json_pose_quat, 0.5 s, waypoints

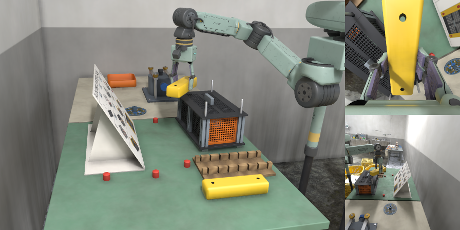R 668 -186 216, 0 0 -100, 85 -53 0, 53. Base. Camera 898 1010 549, -15 -92 -35, -99 15 2
{"arm": {"position": [0.668, -0.186, 0.216], "rotation": [0.002, -0.875, -0.483, -0.002], "gripper": 0.053}, "base": [0.000, 0.000, 0.000]}

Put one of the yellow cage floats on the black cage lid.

{"arm": {"position": [0.607, -0.285, 0.260], "rotation": [0.002, -0.977, -0.213, -0.001], "gripper": 0.044}}
